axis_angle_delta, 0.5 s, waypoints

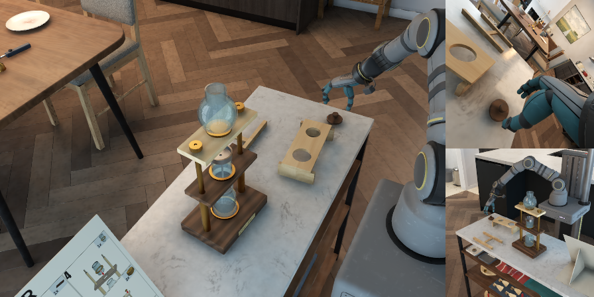R 378 -418 65, 0 0 -100, 100 -5 0, 56, tips 12 5 105, 18 73 105, 4 74 106. Base. Camera 117 589 843, 41 -60 -69, -85 -52 -5

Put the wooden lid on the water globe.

position: 0.1 0.7 -3.1; rotation: 0.06 0.01 1.00 0.5; gripper: 3.5; thumb: 0.0 1.1 0.0; index: 0.0 -1.1 0.1; middle: 0.0 -1.1 0.0
base: 0.0 0.0 0.0
